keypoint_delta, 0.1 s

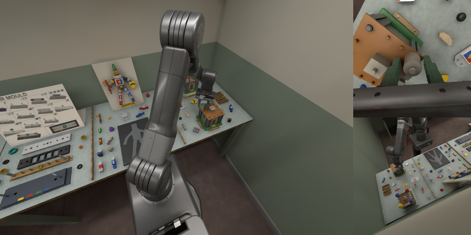R 175 609 598, 0 100 1, -93 0 37, 41. Base. Camera 743, 0 77 63, 100 0 0

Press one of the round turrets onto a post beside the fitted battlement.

R501501500506501498493500504 B500500500
